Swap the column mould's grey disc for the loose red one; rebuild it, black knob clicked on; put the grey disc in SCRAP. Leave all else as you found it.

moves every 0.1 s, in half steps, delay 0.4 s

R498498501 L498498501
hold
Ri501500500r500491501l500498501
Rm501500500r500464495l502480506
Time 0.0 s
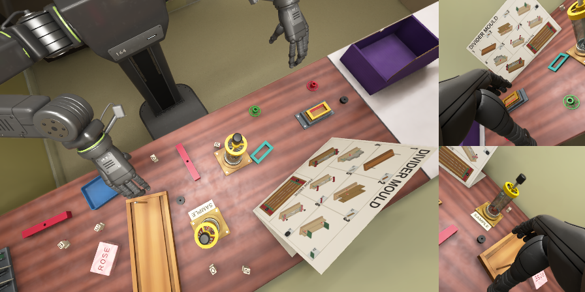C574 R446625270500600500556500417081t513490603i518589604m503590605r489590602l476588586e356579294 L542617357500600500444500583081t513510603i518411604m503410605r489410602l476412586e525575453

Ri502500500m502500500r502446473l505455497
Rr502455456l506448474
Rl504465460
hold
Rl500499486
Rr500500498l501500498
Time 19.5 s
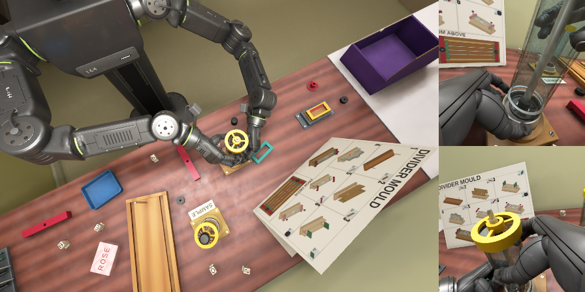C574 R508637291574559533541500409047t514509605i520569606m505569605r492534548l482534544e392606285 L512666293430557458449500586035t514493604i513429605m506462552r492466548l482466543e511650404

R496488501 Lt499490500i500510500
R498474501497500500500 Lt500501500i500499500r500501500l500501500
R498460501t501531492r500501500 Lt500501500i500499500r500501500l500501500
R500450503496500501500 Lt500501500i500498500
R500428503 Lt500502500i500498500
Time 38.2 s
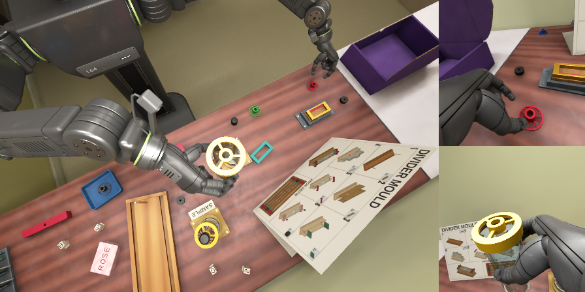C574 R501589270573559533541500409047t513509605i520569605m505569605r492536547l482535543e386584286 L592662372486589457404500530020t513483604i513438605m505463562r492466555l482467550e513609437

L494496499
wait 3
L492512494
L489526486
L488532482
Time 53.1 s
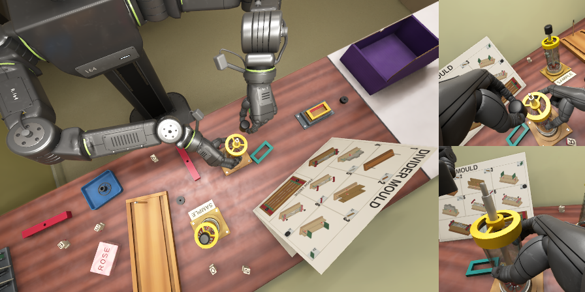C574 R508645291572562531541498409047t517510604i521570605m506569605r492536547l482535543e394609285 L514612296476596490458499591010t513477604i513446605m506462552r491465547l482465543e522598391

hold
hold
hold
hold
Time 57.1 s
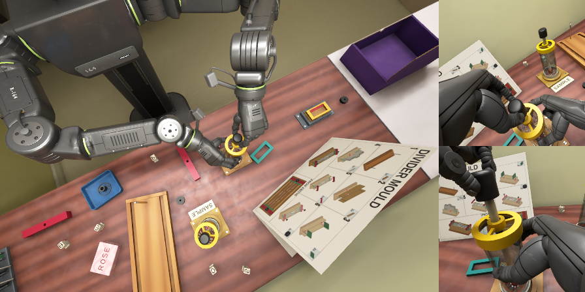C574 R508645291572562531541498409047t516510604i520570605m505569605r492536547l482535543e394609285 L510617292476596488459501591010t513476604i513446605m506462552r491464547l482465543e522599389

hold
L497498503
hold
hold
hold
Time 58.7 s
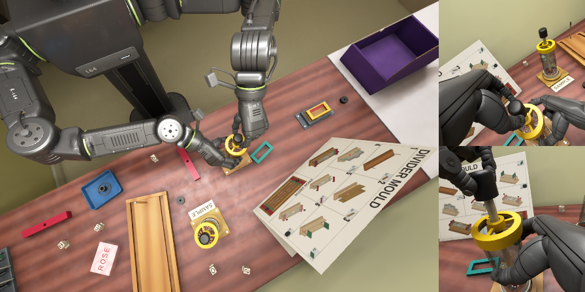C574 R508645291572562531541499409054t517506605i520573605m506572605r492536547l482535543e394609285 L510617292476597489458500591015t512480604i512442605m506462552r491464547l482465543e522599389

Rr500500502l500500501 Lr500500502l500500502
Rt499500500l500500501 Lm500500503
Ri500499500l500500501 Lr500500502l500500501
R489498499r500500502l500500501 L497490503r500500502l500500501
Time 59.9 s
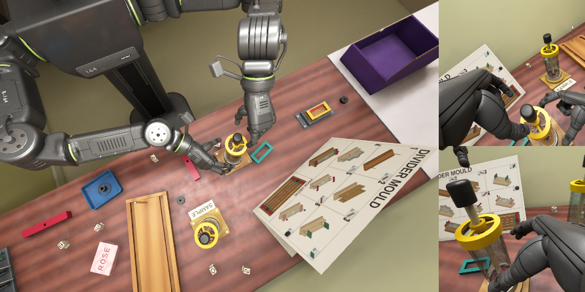C574 R498642286572562531541499409079t513493604i520585605m506585605r492534555l482532550e383606280 L516608294476597489459500591033t512492604i512430605m505463562r492466556l482467550e522595390

L501498502
hold
hold
hold
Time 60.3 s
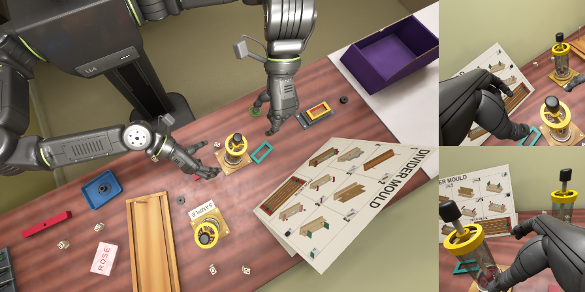C574 R492638284572562531541499409079t513493604i520585605m506585605r492534555l482532550e377603278 L523605298476596489459500591033t512492604i512430605m505463562r492466556l482467550e522593393

hold
hold
hold
hold
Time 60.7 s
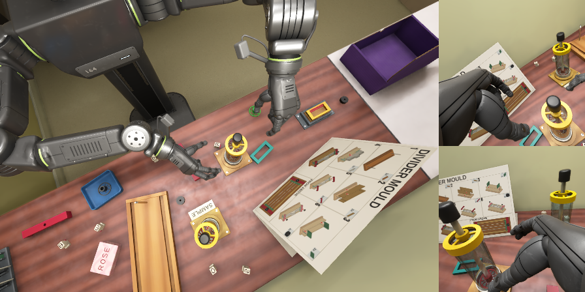C574 R491638284571562532541499409079t513493604i520585605m506585605r492534555l482532550e376603277 L524605298476597489459500591033t512492604i512430605m505463562r492466556l482467550e522593393

hold
hold
hold
hold
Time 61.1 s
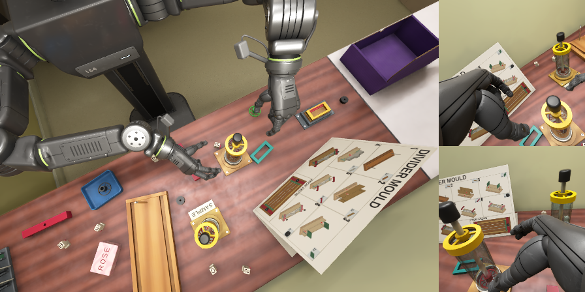C574 R491638284571562532541499409079t513493604i520585605m506585605r492534555l482532550e376603277 L524605298476597489458500591033t512492604i512430605m505463562r492466556l482467550e522593393

done
